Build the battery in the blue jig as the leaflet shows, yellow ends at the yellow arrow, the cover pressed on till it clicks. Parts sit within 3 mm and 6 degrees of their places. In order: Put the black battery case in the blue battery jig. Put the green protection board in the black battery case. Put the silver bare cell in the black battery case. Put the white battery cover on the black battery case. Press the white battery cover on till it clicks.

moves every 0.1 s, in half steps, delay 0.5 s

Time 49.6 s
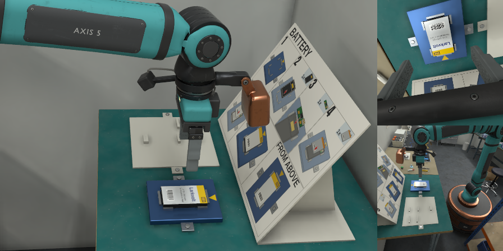C533 R510649453499600500487500599090

hold
hold
hold
hold
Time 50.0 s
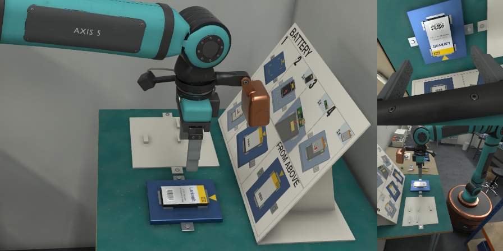C533 R510649453499600500487500599090

done
